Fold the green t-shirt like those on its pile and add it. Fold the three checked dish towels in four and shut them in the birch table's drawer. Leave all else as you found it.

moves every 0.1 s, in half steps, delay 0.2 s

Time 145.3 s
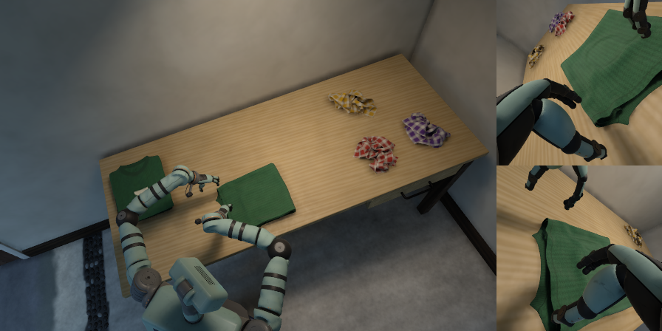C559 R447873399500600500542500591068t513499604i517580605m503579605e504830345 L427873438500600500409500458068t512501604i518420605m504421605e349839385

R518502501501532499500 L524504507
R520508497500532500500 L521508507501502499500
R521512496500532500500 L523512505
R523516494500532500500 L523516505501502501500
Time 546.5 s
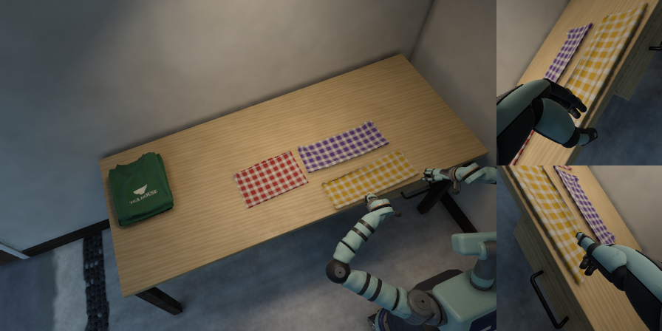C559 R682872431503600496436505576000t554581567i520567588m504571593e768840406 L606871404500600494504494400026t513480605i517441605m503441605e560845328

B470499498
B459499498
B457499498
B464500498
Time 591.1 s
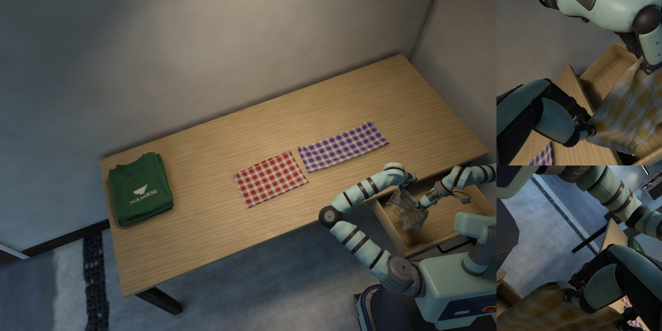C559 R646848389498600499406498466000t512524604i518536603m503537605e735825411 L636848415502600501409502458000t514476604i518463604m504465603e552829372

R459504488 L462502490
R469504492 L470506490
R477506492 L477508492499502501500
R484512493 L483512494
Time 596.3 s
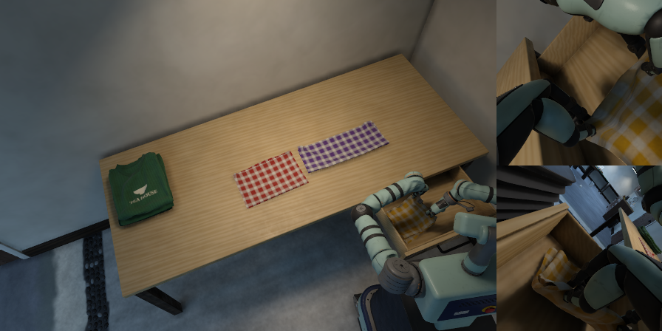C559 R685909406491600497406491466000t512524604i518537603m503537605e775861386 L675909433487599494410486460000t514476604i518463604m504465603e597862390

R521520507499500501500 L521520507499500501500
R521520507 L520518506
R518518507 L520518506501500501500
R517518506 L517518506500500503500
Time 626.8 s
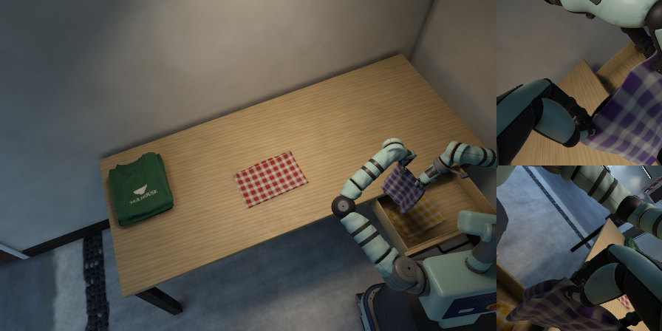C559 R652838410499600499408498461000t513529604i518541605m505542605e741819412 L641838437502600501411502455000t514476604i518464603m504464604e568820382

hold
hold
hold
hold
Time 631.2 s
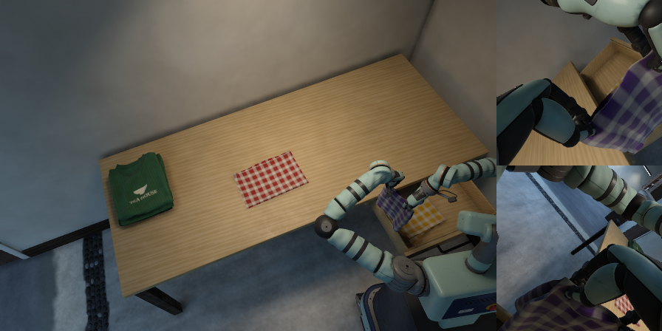C559 R636845388499600499407499464000t513529604i518541605m505542605e727818413 L625845415502600501409502459000t514476604i518464603m504464604e549823363

R484524479 L483524480
R489524483 L487524485
R493526487 L493524487500502500500
R499526493 L497524492
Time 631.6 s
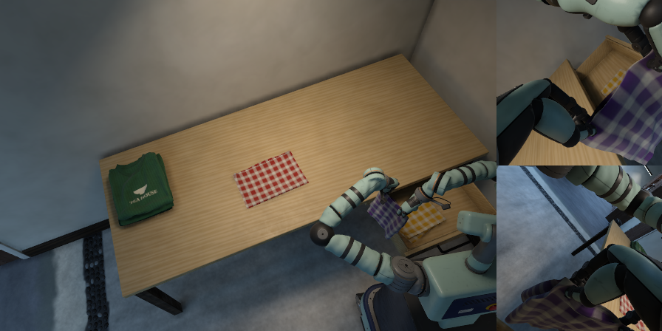C559 R632851384499600499407499464000t513529604i518541605m505542605e722820414 L621851411502600501409502459000t514476604i518464603m504464604e545825357

R501524496 L501524496
R503522497 L503524497
R503524497 L503524497
R503524497 L503524497
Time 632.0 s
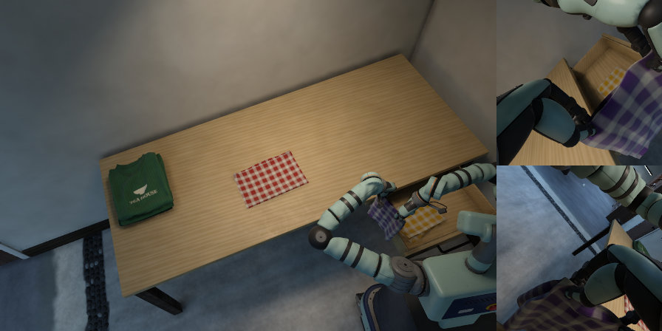C559 R631857384499600499407498464000t513529604i518541605m505542605e722824414 L620857410502600501409502459000t514476604i518464603m504464604e544828355

R503522497 L503522500
R507522499 L506522500
R513522501 L513522501
R521522507 L521520504
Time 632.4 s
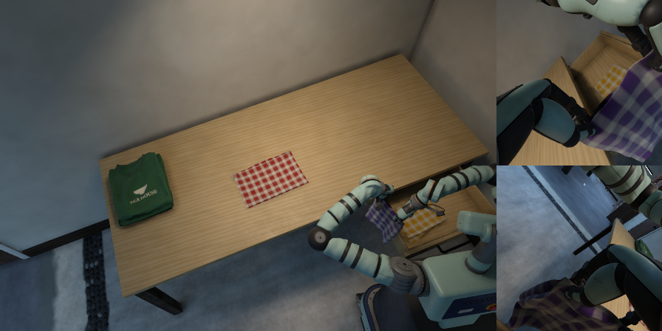C559 R631863383499600499407498464000t513529604i518541605m505542605e722828414 L621863411502600501409502459000t514476604i518464603m504464604e544831355

R528522508 L528520508
R534522511 L534520511
R538520512 L538520512
R541520512 L540522514
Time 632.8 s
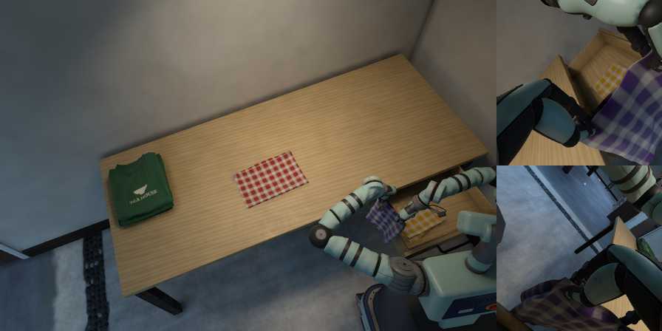C559 R637869386498600499407498464000t513529604i518541605m505542605e728833415 L626869413502600501409502459000t514476604i518464603m504464604e547835360

R540520511 L538520512
R537522511 L537520511
R533522510 L533520510499500501500
R520512506 L520512506
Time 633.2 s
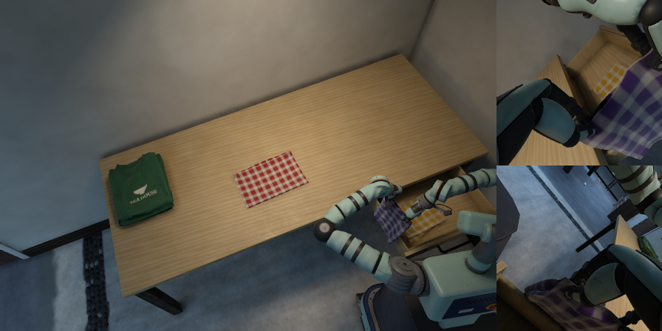C559 R645874389498600499407498464000t513529604i518541605m505542605e738837414 L634874416502600501409502459000t514476604i518464603m504464604e552839367

hold
hold
L500496497
hold
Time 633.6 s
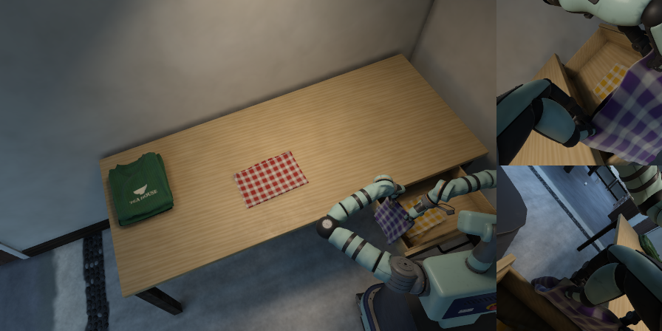C559 R647876390499600499407498464000t513529604i518541605m505542605e740838414 L637876417501600500409501459000t514476604i518464603m504464604e554840369

hold
R517508506500500503500 L517508503501500501500
R530520510 L531520508500500503500
R537524511 L535524512499500504500
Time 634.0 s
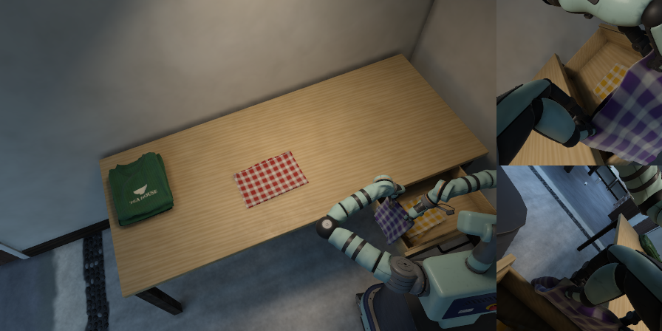C559 R649877390498600499407498464000t513529604i518541605m505542605e742839413 L638877417501600500409501459000t514476604i518464603m504464604e555841370

R537524511499500501500 L535522512499500504500
R537524511 L537522511
R535524510 L537524511500500503500
R535524510499500501500 L534524511499500504500
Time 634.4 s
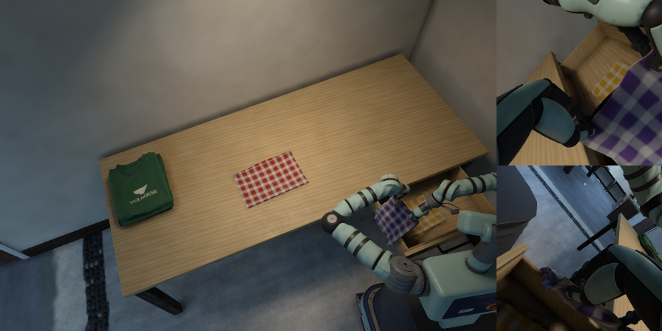C559 R656883393497600499407496464000t513529604i518541605m505542605e751844410 L646883420498600499409498459000t514476604i518464603m504464604e561845377

R534522511 L534522511
R534522511 L534522511500500503500
R534524511501500501500 L534524511500500503500
R533524510 L534524511500500503500i497517490
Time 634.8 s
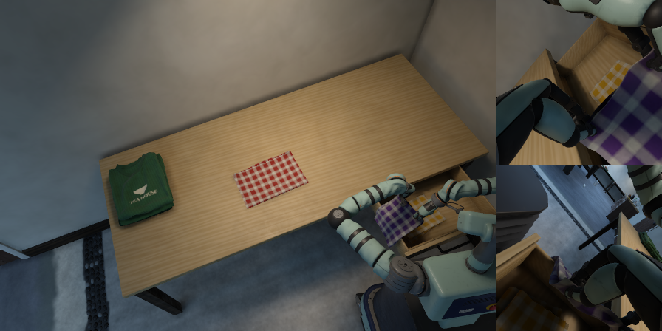C559 R664888396496600498407495464000t513529604i518541605m505542605e759848406 L653888423496600498409495460000t514476604i518464603m504464604e569848382

R533524510499500501500 L533522510500498503500
R533524510 L533522510499498504500
R531522511 L533522510499500504500
R531522511500500503500 L533522510
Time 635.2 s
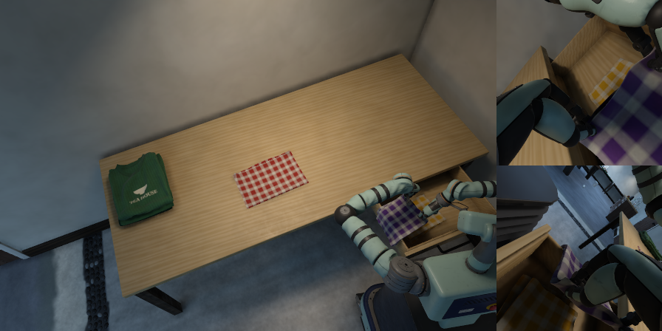C559 R672895399494600497407494464000t513529604i518541605m505542605e767851402 L661895426492600496409491459000t514476604i517464603m504464604e577851386

R531524511 L533522510500500503500
R533524510 L531522508500500503500
R531522508 L530522510500500503500
R530522510499502501500 L530524510500500503500
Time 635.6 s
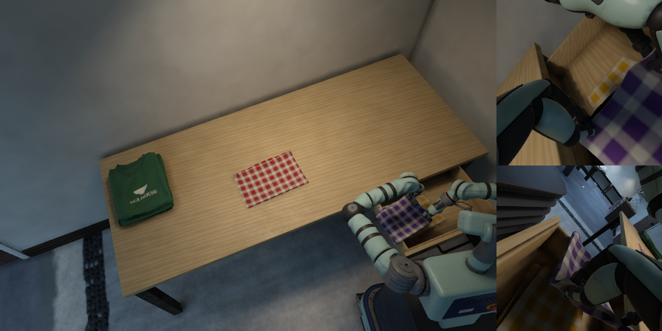C559 R678900402493600497407492464000t513529604i518541605m505542605e773853397 L668900429490599496409489459000t514476604i517464603m504464604e585853389

R528522508 L530522510500500503500
R528522508 L528522508499500504500
R526522508500500500500 L526522508
R524522507500500503500 L524520507500500503500
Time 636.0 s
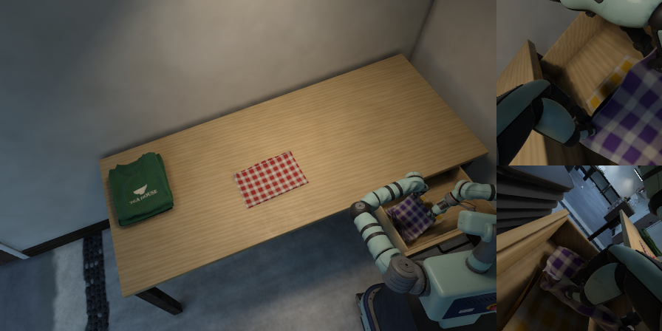C559 R685906404492600497407491465000t513529604i518541605m505542605e777855393 L674906431488599494410486459000t514476604i517464603m504464604e593856391

R521520507 L521520507500500503500
R520520506 L518518507500500503500
R518520504 L517518506
R517518506500500500500 L518518504500500500500
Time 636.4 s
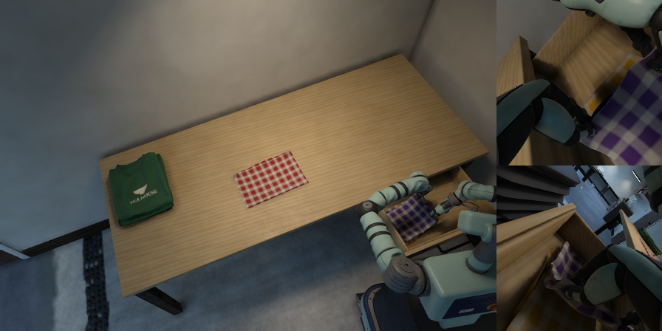C559 R690911406490599496407490465000t513529604i518541605m505542605e780857389 L679911433485599493410484460000t514476604i517464603m504464604e600858392

R516518504 L516518504499500501500
R516518504 L516518504t502469487
R516518504499500501500 L514518503
R514518503 L513518501501500501500
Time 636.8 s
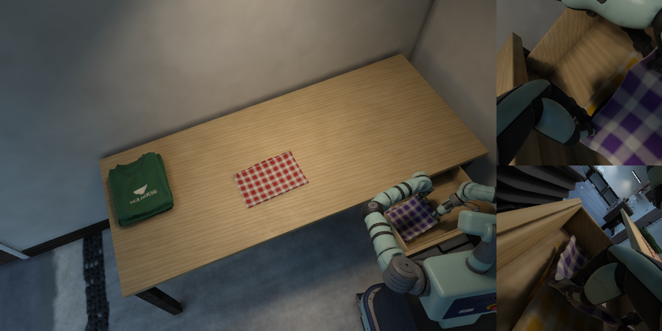C559 R694916407490599496407489465000t513529604i518541605m505542605e782859387 L683916435484598492410483460000t514476604i517464603m504464604e606860392

R511518503 L513516501500500503500
R511516503 L511516503
R509514503 L509514503
R506508500 L506508500
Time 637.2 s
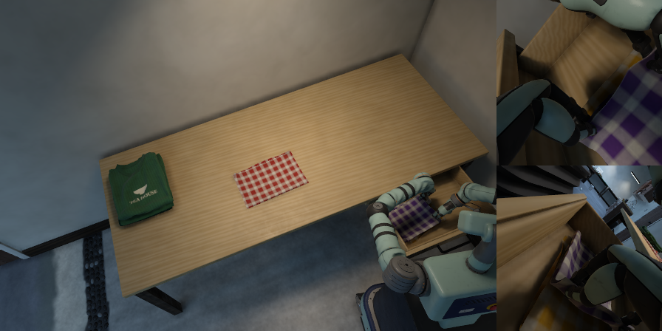C559 R697921409489599495407488465000t513529604i518541605m505542605e782861385 L687921436483598492410481460000t514476604i517463604m504463604e612862392

R501500499
hold
hold
hold
hold
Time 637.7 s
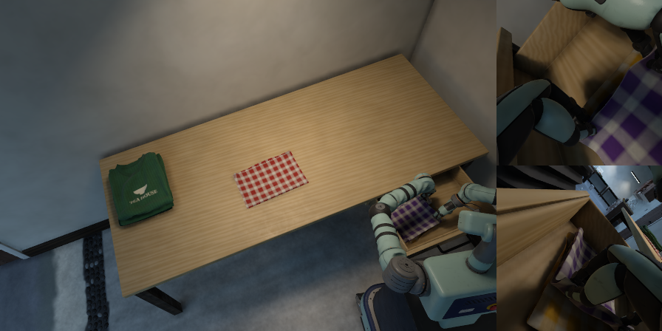C559 R698922409489599495407488465000t513529604i518541605m505542605e782861385 L687922436483598492410481460000t514476604i517463604m504463604e613863391

hold
R497496500
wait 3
R503502500501500501500 L503500500
R508508500 L509506503
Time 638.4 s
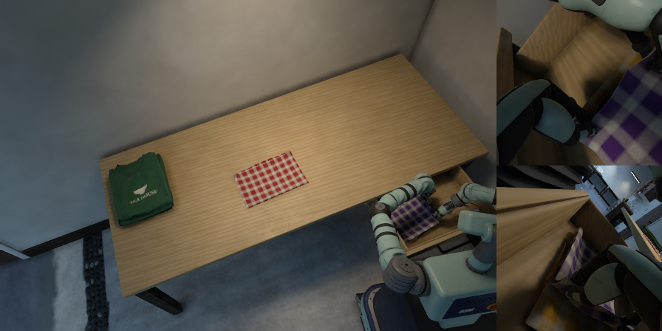C559 R698922409489599496407488465000t513529604i518541605m505542605e782861385 L687922436483598492410481460000t514476604i517463604m504463604e613863391

R511508503 L511508503
R511508503 L510508501
R511508503 L510508501
R510508501 L510506501
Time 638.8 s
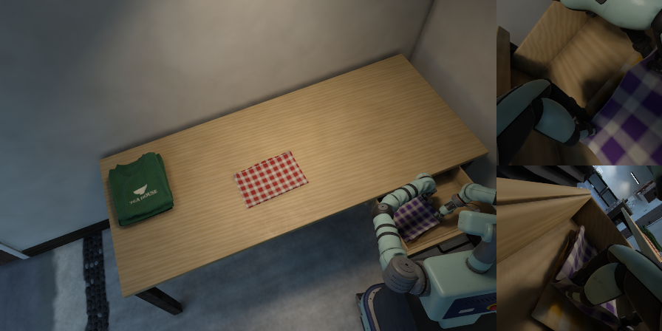C559 R700924410488599496407488465000t513529604i518541605m505542605e783862384 L690924437483598492410481460000t514476604i517463604m504463604e617864391

L506502500
R501498499
hold
hold
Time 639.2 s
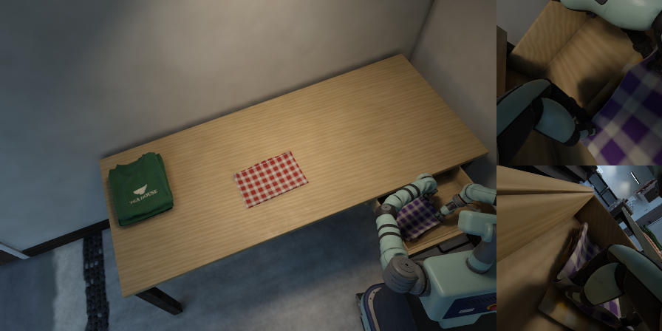C559 R702926411488599496407488465000t513529604i518541605m505542605e783863383 L691926438483598492410481460000t514476604i517463604m504463604e619864390

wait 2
Rt503528487i498484491m499492495 Lt502472489i498514492m500506496
Rt501512495i500499498m499503499 Lt500486496i500496501m499493500
Rt500493499i500514501m500514500 L500496497t499502500i500481502m499483501
Rt500486501i500520501m501518501 Lt498509500i500478501m499474502
Rt500483501i499521500m501515500 L499496499t498513501i500481500m500480500
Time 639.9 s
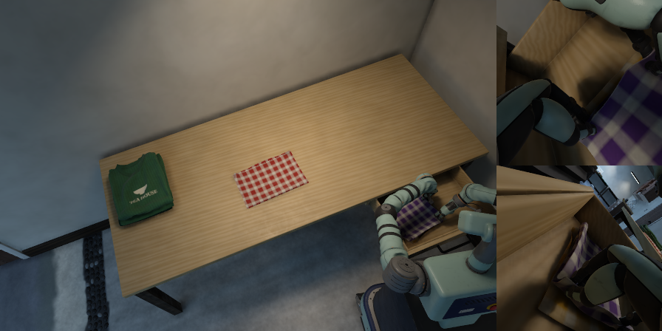C559 R702926411489599496407488465000t513531604i518543605m503544605e783862383 L691926438483598492410481460003t515474604i518458605m504458605e619864390

Rt500490501i500511500m500510500 Lt499508500m500490499
Rm500504500 Lt500503500m500498499
Li500499500
hold
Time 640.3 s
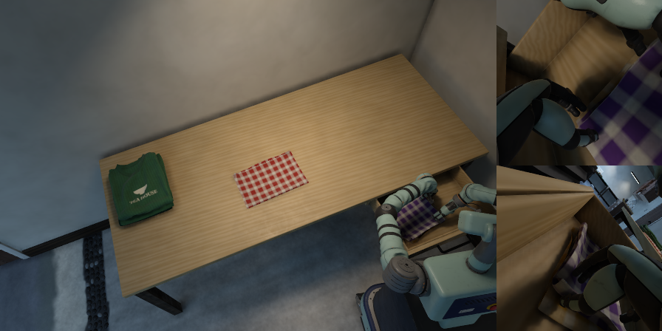C559 R702926411489599496407488465034t513516605i518563605m504562605e783862383 L691926438483598492410481460034t513484604i518438606m503437605e619864390

Rt500501500
hold
R500498500 L500496497
R503498500 L501496499
R503496500 L503496500
R504496501 L504496499
R506496500 L506496500
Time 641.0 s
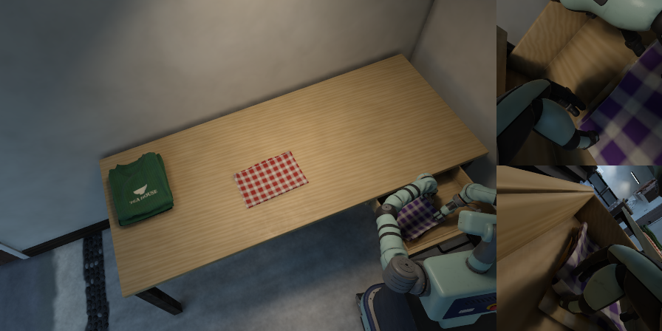C559 R702926411489599496407488465034t513516605i518563606m504563605e784862383 L692926438483598492410481460034t513484604i518437606m503437605e620864390

R510496501 L510496501
R513492504 L514492503501500499500
R517490506500500497500 L516488504503500497500
R520488506 L518486504501500496500
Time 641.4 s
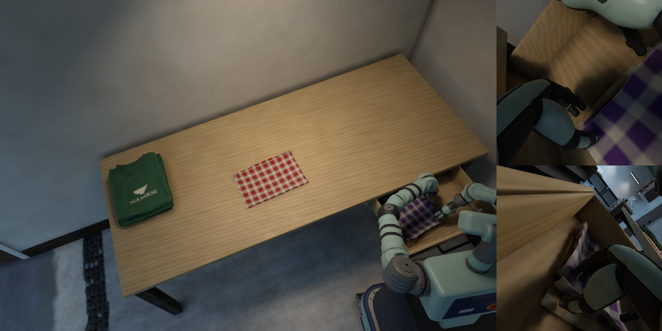C559 R704925412488599496407488465034t513516605i518563606m504563605e784862382 L694926439483598492410481460034t513484604i518437606m503437605e623863390

R516484504 L513484504501500496500
R507480501501500499500 L507480501501500496500
R503472500501500496500 L501472499503500494500
R499460499501500496500 L499458496504500493500
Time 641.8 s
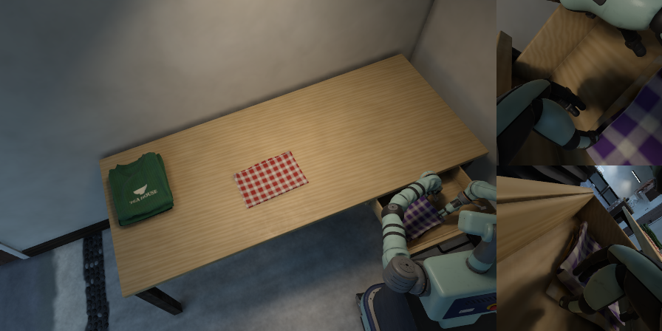C559 R708923413490599496407489465034t513516605i518563606m504563605e786859382 L697923440486599493410484460034t513484604i518437606m503437605e626862390

R496446499501500496500 L496444496506500491500
R497436497501500496500 L494436497504500490500
R496432499501500496500 L494434497503500491500
R494436497501500496500 L494436497503498494500e477472511
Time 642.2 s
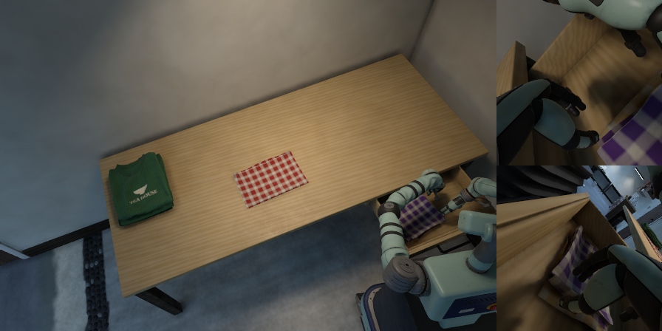C559 R708914413493600497407492465034t513516605i518563606m504563605e788852382 L698914440491600497409491459034t513484604i518437606m503437605e619859392

R490442496500502497500 L489440497503496494500e475472511
R482444493500504497500 L480442494501496496500
R472444489501506499500 L470444490501496496500
R462444485501506499500 L460444489501496496500
